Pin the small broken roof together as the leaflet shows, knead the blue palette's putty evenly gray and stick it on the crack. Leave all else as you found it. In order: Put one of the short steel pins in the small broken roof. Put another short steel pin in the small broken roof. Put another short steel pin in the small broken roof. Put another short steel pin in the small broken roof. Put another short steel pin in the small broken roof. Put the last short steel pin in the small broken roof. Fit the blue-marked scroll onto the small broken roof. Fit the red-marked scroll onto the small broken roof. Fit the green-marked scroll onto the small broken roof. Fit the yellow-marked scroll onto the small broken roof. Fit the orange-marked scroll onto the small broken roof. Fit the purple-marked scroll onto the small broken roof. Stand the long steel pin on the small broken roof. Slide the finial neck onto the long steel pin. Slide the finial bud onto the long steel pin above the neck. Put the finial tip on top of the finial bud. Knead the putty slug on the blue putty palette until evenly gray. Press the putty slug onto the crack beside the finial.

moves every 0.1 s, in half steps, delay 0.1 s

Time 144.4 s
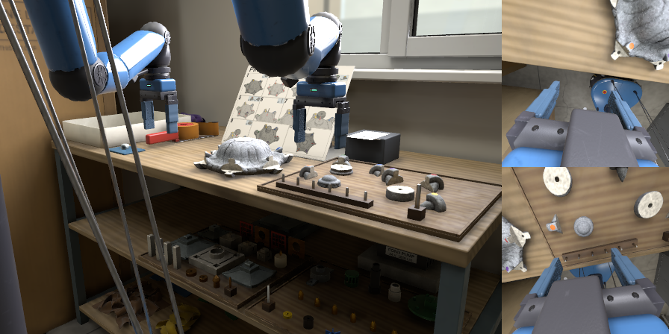C514 R538544475500600500572500431094e511492400 L441544525500600500572500431094e422505450

hold
B502502502
B507509508
B513518517
B519526525
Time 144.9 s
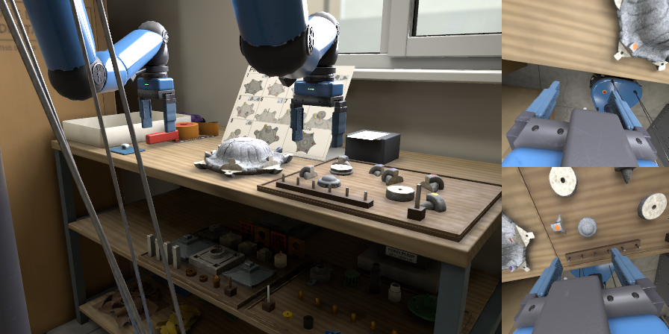C514 R536544479500600501573501432094e510492403 L439543527500600501574501432094e421505452

B524533531
B527539536
B529542539
B530543540
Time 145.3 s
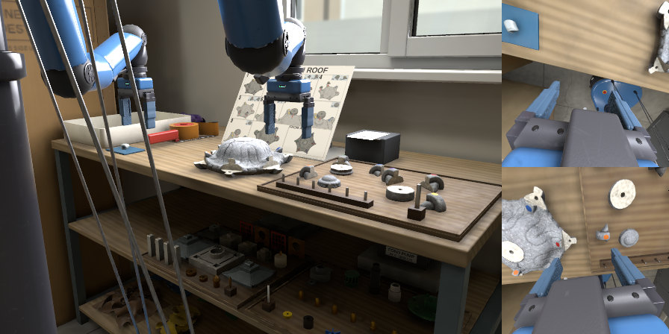C514 R518544512500600500581500441094e501492434 L416544549500600500581500441094e406505471

B530542540
L500498498 B528540539
B525537535
R500498498 B522531530
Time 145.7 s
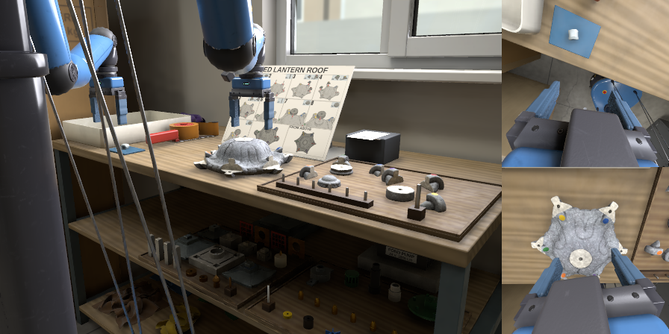C514 R496544542500600500587500451094e489492463 L390544566500600500587500451094e390505488

B517524523
B512516516
B506507508
hold
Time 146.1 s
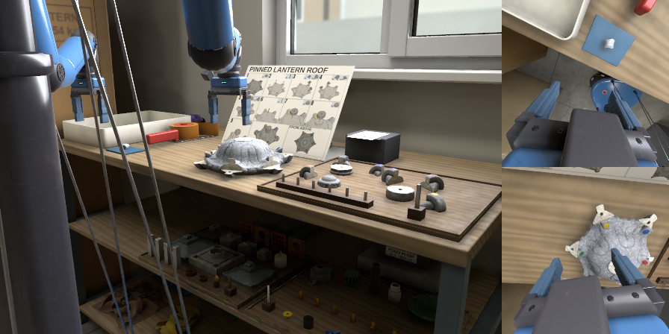C514 R485544555500600500590499456094e483492474 L378545573500600500590499456094e383505495

hold
hold
hold
hold
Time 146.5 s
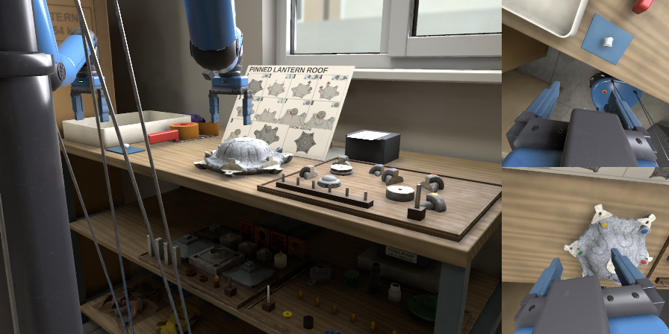C514 R486544553500600500590500456094e483492474 L379544572500600500590500456094e383505495

hold
hold
hold
hold
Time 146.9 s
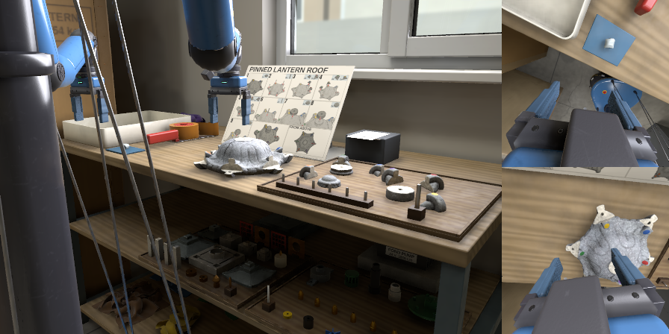C514 R486544554500600500590500456094e483492474 L378544573500600500590500456094e382505495

R507496487500504500497
R513496471500510500488
R523504446500518500500
R535510425500526500478
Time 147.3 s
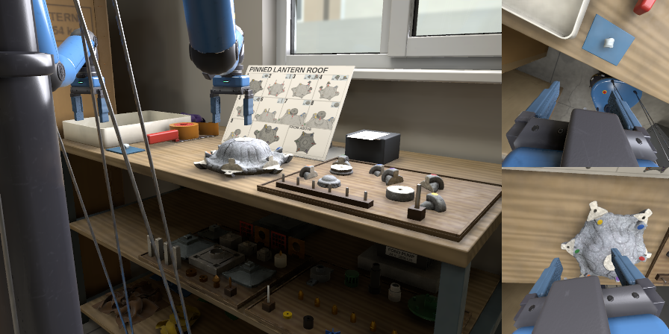C514 R488544549500600500587500451094e483494471 L379544573500600500590500456094e383505495

R542512411500530500500
R544514406500532500483
R545514404500532500500
R544514406498532500490
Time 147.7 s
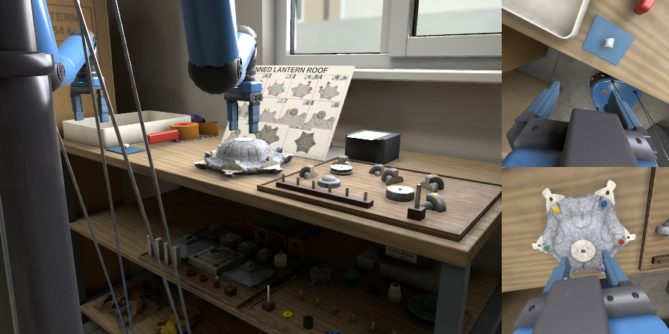C514 R497547529500600501574501432062e485502454 L379544572500600500590500456094e383505495

R544514406498532500500
R544514406500532500490
R544516406500532500500
R544516406498532500490
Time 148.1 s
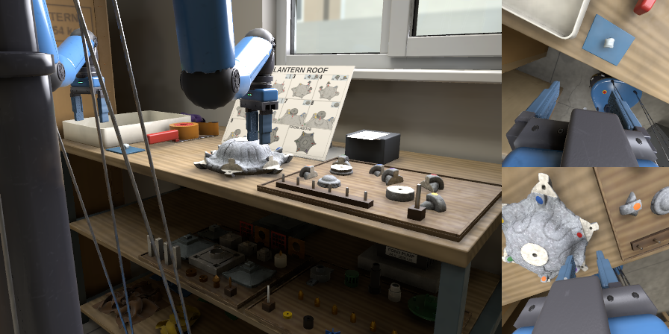C514 R507550508499600501554501416042e484507435 L379544573500600500590500456094e383505495

R544514406498532498500
R544514408498532498493
R539514417498528500500
R532516433500522500500
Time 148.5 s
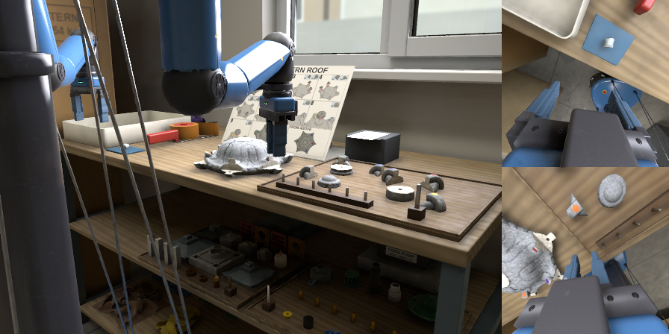C514 R517553487500600500532500405024e479508420 L379544572500600500590500456094e383505495

R520522460500514498500
R508526483
R502516496
hold
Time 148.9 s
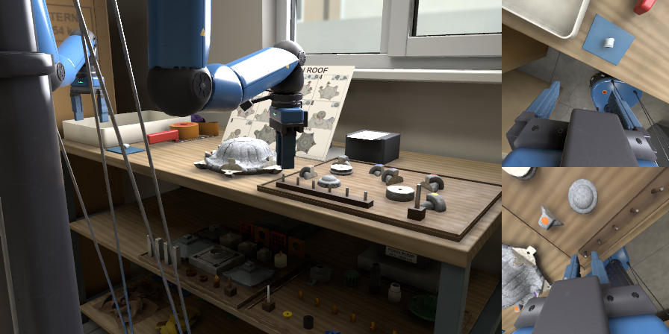C514 R520558479500600500524500403024e474507414 L379544572500600500590500456094e383505495

R500500500
hold
hold
R500512500500500502495
R502524502500500502491
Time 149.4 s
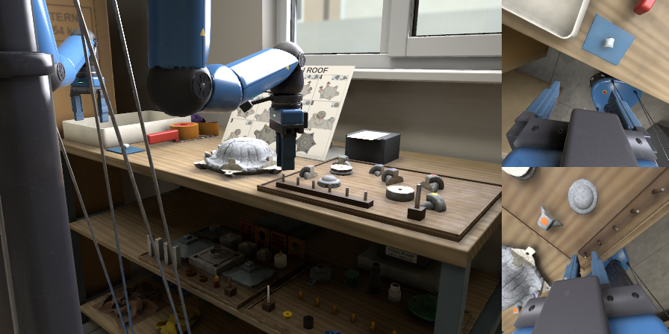C514 R520558479500600500524500403024e474507414 L379544572500600500590500456094e383505495

R504528502
R502524500
R500514500
hold
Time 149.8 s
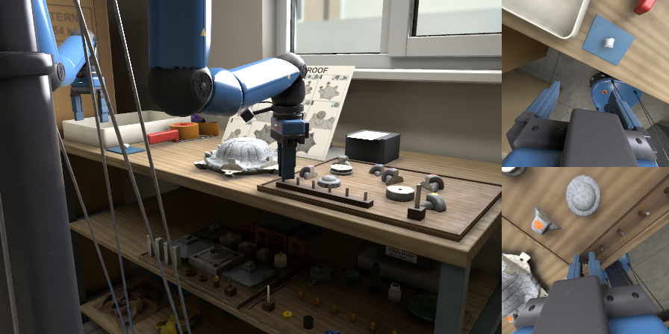C514 R521564480499600500524500403015e475507414 L379544573500600500590500456094e383505495

hold
R500498500500500500485
hold
hold
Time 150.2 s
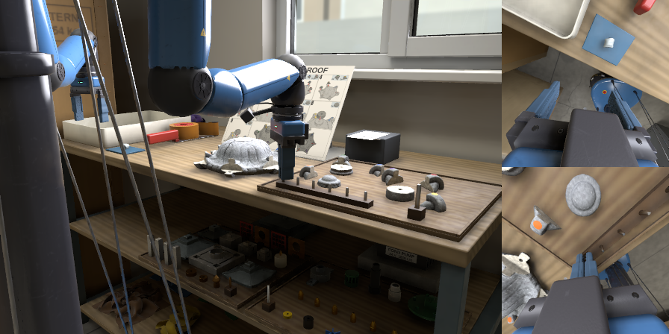C514 R521564480499600500524500403005e475507414 L379544572500600500590500456094e383505495

hold
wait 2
R500486500
R502472500
R502462502
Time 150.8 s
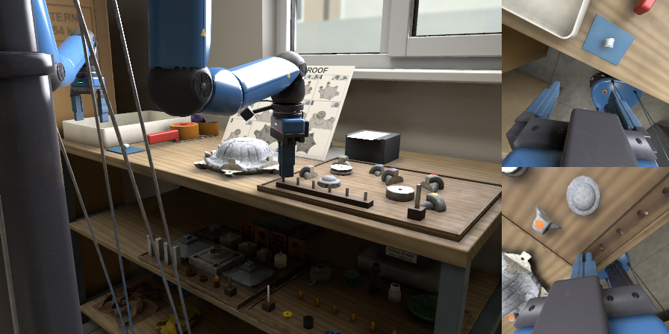C514 R521562480499600500524500403005e475507414 L379544572500600500590500456094e383505495

R501460510
R505468535
R513480561
R517486582
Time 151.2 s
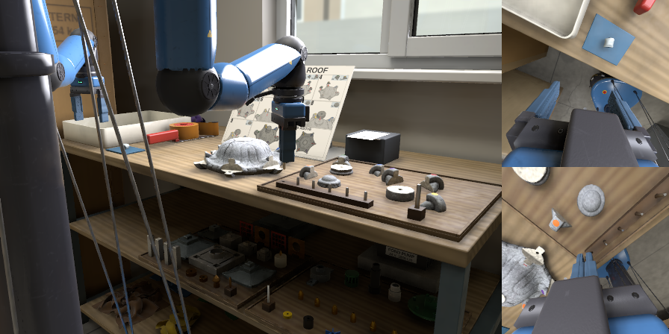C514 R522555485500600500524500403005e477508418 L379544572500600500590500456094e383505495

R518486594
R517486600
R517486598
R517488598
